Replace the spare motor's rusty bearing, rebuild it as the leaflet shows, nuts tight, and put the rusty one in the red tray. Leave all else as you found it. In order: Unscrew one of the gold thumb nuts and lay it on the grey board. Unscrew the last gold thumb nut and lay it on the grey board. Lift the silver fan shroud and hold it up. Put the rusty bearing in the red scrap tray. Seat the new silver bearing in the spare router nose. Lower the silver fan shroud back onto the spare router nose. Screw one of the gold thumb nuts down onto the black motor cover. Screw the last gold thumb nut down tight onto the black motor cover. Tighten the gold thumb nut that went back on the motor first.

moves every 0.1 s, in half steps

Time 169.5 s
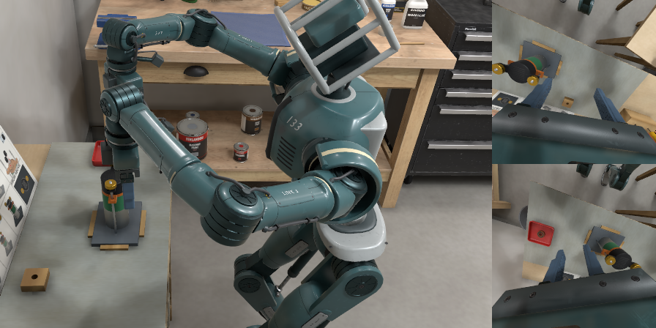C538 R438691528500600500560500420035e478656592 L453690458499600500521500402080e504653410

R487504382 L555484416500520500500e562508435
R485504386 L550484422500518500500e559510445
R488510407 L539488441500514497500
R493518432 L524492460500510497500
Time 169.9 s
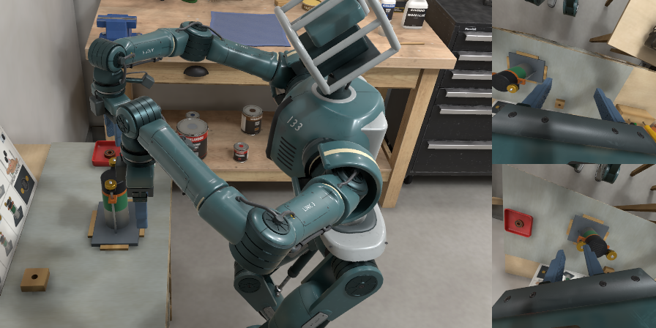C538 R435693507500600501560500420035e476655569 L462687443499600501510501400080e516655398

R493528462 L512496481
R496538483
R498542496
R500542500
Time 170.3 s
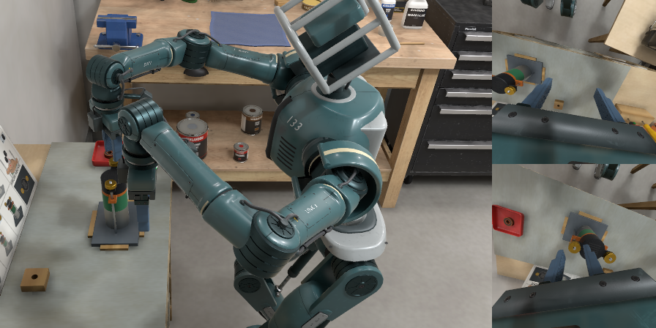C538 R435700503500600500560500420035e475658565 L463687442500600500508500400080e518656397

R500540500
R500536500500500500480
R499522502
hold
